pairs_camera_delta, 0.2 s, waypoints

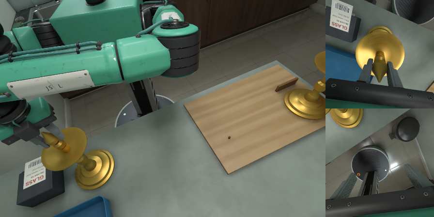R -424 -75 594, 14 58 80, -99 11 10, 110. L -299 83 467, 13 59 80, 83 -51 24, 31. Camera 642, -13 -58 -80

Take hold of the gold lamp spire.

R: position x=+0 y=+0 z=+0 | L: position x=+1 y=+0 z=-1 rotation rx=+4.2 ry=+18.5 rz=+24.6 grip=-31
